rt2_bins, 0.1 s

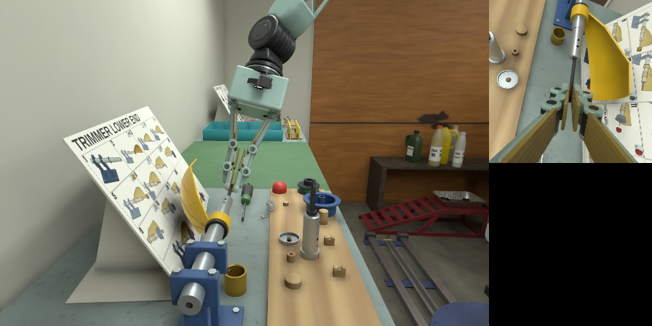R 912 293 127, 23 47 -85, 97 -1 26, 4. Base. Camera 833 904 347, 9 -96 -28, -100 -9 -1

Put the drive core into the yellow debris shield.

0 128 137 128 128 128 128 255 128 128 128
